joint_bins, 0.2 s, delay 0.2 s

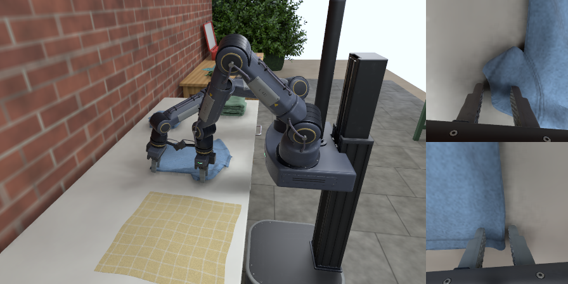R joints -23 92 25 29 -58 67 -131, 646 124 815, 24 -5 -97, 4 100 -5, 30. L joints -2 43 -3 115 -39 23 33, 420 172 819, 6 -7 -100, -6 -100 6, 35. Torso joints 530. Base. Camera 212 1088 1457, 16 -88 -46, -99 -17 -3

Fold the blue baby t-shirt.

128 128 128 128 128 128 128 70 128 130 127 128 128 127 129 81 128 128 128 128
